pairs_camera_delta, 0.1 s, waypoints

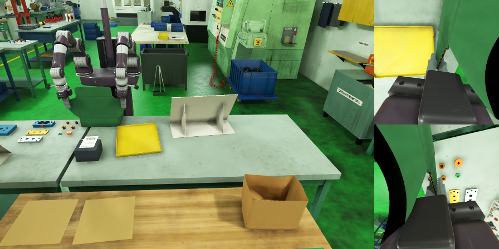R -766 -121 1573, 2 83 56, 6 56 -82, 7. L -414 -123 1591, -8 82 57, -5 -57 82, 7. Base. Camera 1695, 2 -87 -49

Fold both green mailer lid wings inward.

R: position x=+8 y=+0 z=+0 rotation rx=+0.1 ry=-0.4 rz=-0.7 grip=-6 | L: position x=-8 y=+0 z=+0 rotation rx=-0.3 ry=-0.4 rz=+0.0 grip=-7 | base forward=+0 left=+0 turn_left=+0.0
